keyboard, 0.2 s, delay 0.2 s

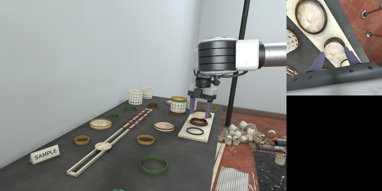R 262 303 913, 0 100 0, 72 0 -69, 64. Base. Camera 357, 1 25 97, 100 -5 0

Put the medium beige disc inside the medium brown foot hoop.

> d2 f12 x3
